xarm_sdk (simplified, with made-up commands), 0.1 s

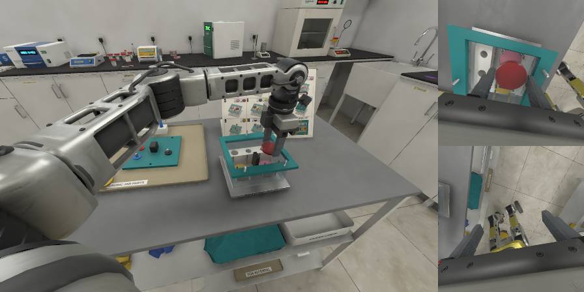R 331 -250 360, 0 0 -100, -29 -96 0, 110. L 542 105 136, 0 0 -100, -75 -66 0, 57. Base. Camera 115 42 452, 68 39 -62, 50 -86 0
right.set_servo_cartesian([330.8, -249.8, 359.5, -180.0, -0.1, -17.0])
right.set_gripper_position(850)
left.set_servo_cartesian([542.3, 104.6, 135.9, 180.0, 0.3, -48.4])
left.set_gripper_position(440)
base.move(0.0, 0.0, 0.0)

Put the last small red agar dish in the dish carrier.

right.set_servo_cartesian([330.4, -249.2, 359.9, -180.0, -0.1, -17.0])
left.set_servo_cartesian([546.5, 102.5, 125.3, 180.2, -0.2, -48.5])
left.set_gripper_position(420)
